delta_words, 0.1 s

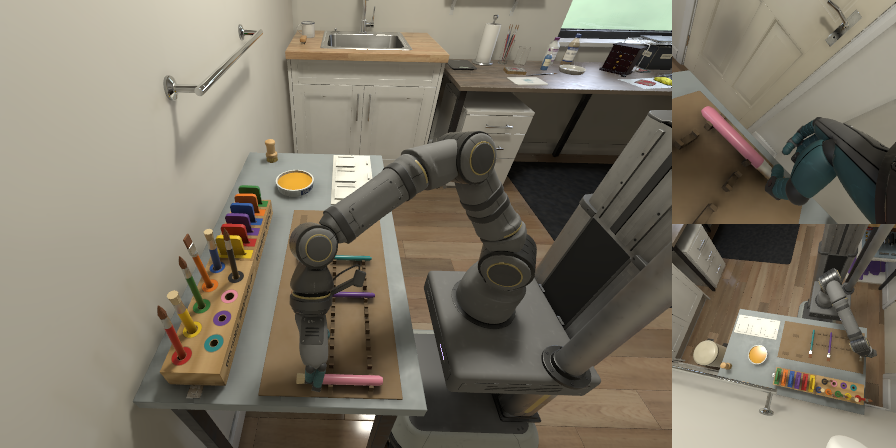R -23 526 230, -2 100 1, -2 1 -100, 9, tips 15 24 91, 14 55 92, 6 37 62. Base. Camera 577, 1 66 75, 100 -1 0

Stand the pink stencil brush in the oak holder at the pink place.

R right 1 down 6 near 3 tipright 1 close 1t500500500i500499500m500500500
